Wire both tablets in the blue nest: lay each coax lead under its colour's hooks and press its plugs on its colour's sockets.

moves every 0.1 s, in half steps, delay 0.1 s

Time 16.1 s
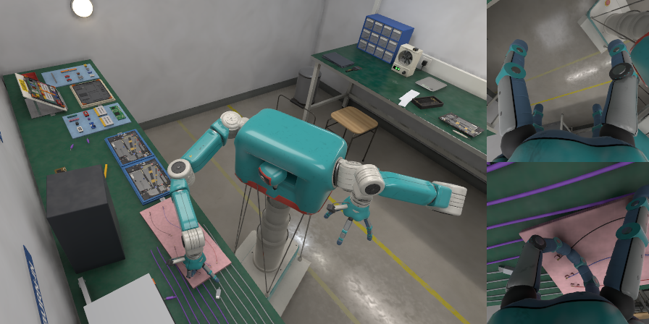C542 R473794411500600500540500592000t500496611i594500610m500506612r404500609e453732480 L598712410499600500416500554126t500573623i573500623m500427623r427500623e667680416

Rt500505500m500493501
R498498499t500502498m500497498
R491500496t500504497i501500499m500495497r501500500
R485500494r501500501
R484500498i500500499r501500501
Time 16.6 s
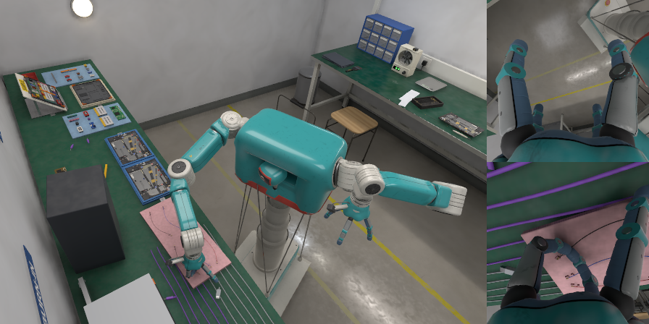C542 R472794410500600500540500592000t500497613i594500611m500505614r405500610e453731480 L598712410499600500416500554126t500573623i573500623m500427623r427500623e667680416

R488500504t500503497i501500499r502500502
R492502504t500499498i503500497m500499498r501500501
Rt500493498i502500498m500505498r499500499
Rt500491498m500508498r498500498
Rt500492499m500508499r498500498
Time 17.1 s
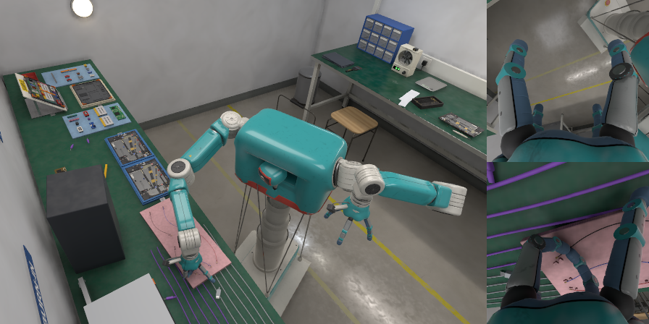C542 R470794410500600500540500592004t500491611i592500613m500508611r406500610e453731480 L598712410499600500416500554126t500573623i573500623m500427623r427500623e667680416

Rt500496500i505500496
Rm500502500r497500497
Ri505500495
R504496501i503500497
R510496497
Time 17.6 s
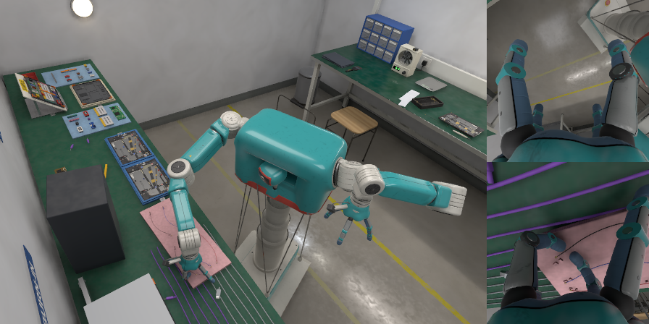C542 R470795410500600500540500592012t500487611i595500610m500513611r406500610e453731480 L598712410499600500416500554126t500573623i573500623m500427623r427500623e667680416

R513498495i502500498
R512500496
R511502498
Ri502500498
hold
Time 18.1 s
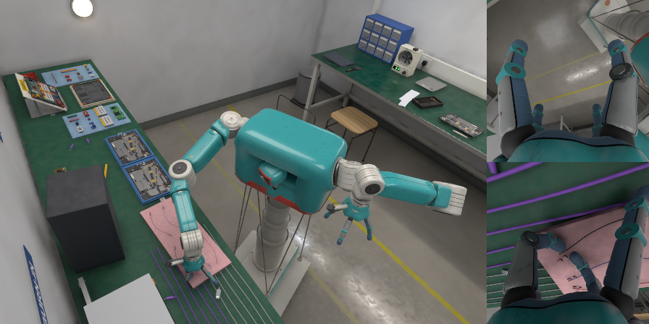C542 R472795409500600500540500592012t500487611i594500611m500512610r406500610e455731479 L598712411499600500416500554126t500573623i573500623m500427623r427500623e667680416

Rm500501501
Ri502500498
Rt500504501i503500497m500496501r498500498
hold
Rt500504500m500496500
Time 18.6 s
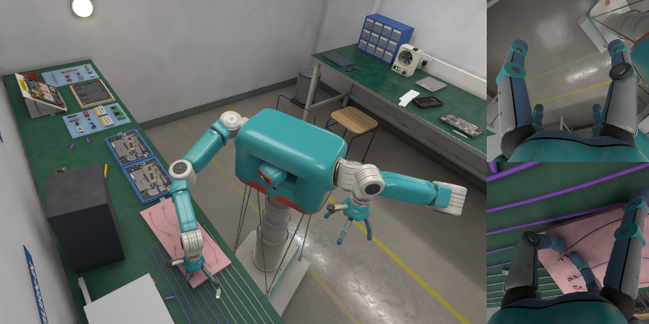C542 R472795409500600500540500592009t500489611i593500612m500511611r406500610e455731479 L598712411499600500416500554126t500573623i573500623m500427623r427500623e667680416

Rt500505500m500495500
Rt500505500m500495500
Rt500505500
Rt500501500m500499500
Rt500502498i502500498m500496497r499500499
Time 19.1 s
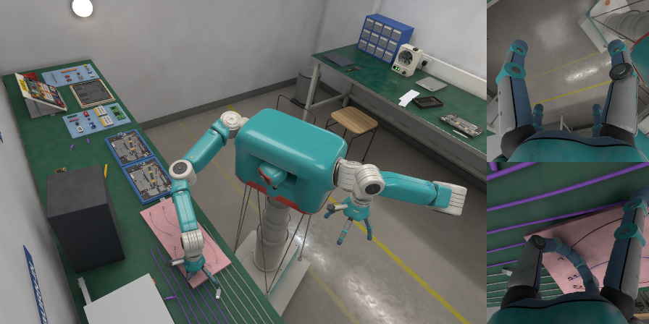C542 R473795409500600500540500592000t500496611i593500612m500506611r406500611e455731479 L598712411499600500416500554126t500573623i573500623m500427623r427500623e667680416

R499498502t500503497i499500501m500494496r502500502
R499490502t500503498i497500502m500495497r504500503
R500484500i497500502r504500503
Ri497500502r504500503
Ri495500504r505500503
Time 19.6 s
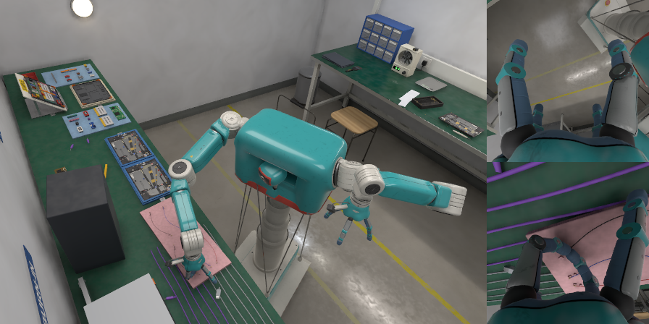C542 R472793409500600500540500592000t500496611i589500614m500505611r411500614e454731479 L598712410499600500416500554126t500573623i573500623m500427623r427500623e667680416

R500496503
Rr504500502
Ri500500499r505500503
R500484503498500496500
R494454508493500485500t500502498
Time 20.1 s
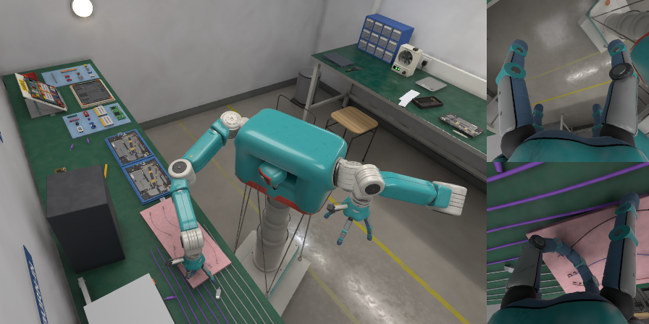C542 R472792409501600499540500592000t500496611i584500618m500505611r418500619e453730480 L598712410499600500416500554126t500573623i573500623m500427623r427500623e667680416

R484420523490500473500i504500497m500496497
R468390548486500468500r499500499
R460378560486500471500
R463384552r498500499
R469410544499500494500i505500497r498500499
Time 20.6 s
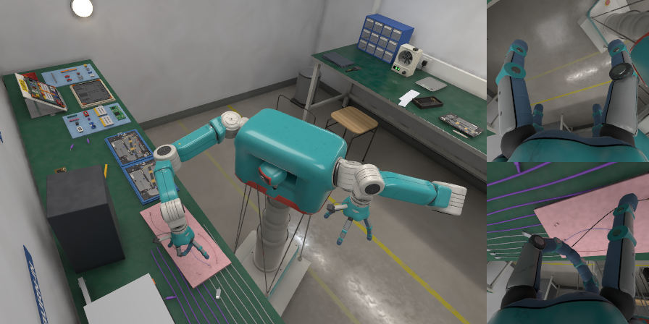C542 R465765420523597489540501591000t500496611i584500618m500505611r418500619e436722496 L597712411499600500416500554126t500573623i573500623m500427623r427500623e667680416

R463444555501502498500
R452476578501504498500
R438492601500506500500
R429496614500506500500
R426498621500506500500
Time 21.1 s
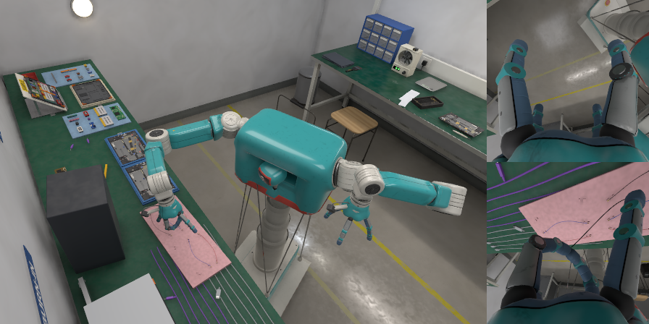C542 R452758439523597488544501590000t500496611i589500615m500505611r417500618e426719512 L598712410499600500416500554126t500573623i573500623m500427623r427500623e667680416

R423498625500506500500
R425498623503506500500t500502499m500497498r499500499
R425498623503506500500
R423498625500506500500
R423496625500506500500
